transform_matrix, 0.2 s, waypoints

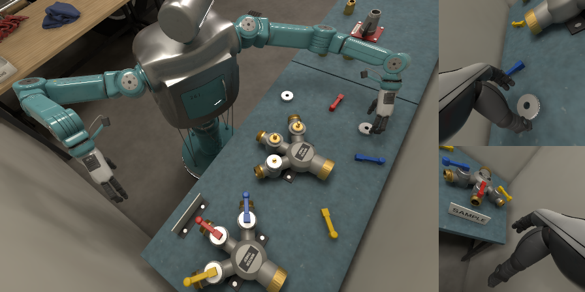R 403 -411 242, 0 0 -100, 100 0 0, 96, tips 15 -12 123, 21 106 124, 4 106 125. L 589 515 69, 0 0 -100, -81 59 0, 77, tips 15 -1 124, 24 -92 126, 6 -92 125. Base. Camera 821 -185 878, -49 14 -86, 47 87 -12
right matrix: 0.001 1.000 -0.002 0.403 1.000 -0.001 -0.002 -0.411 -0.002 -0.002 -1.000 0.242; gripper: 0.096; thumb: 0.015 -0.012 0.123; index: 0.021 0.106 0.124; middle: 0.004 0.106 0.125
left matrix: -0.592 -0.806 -0.001 0.589 -0.806 0.592 0.004 0.515 -0.002 0.003 -1.000 0.069; gripper: 0.077; thumb: 0.015 -0.001 0.124; index: 0.024 -0.092 0.126; middle: 0.006 -0.092 0.125
base: 0.000 0.000 0.000

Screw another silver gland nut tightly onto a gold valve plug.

left matrix: -0.592 -0.806 -0.001 0.589 -0.806 0.592 0.004 0.514 -0.002 0.003 -1.000 0.068; middle: 0.006 -0.093 0.125
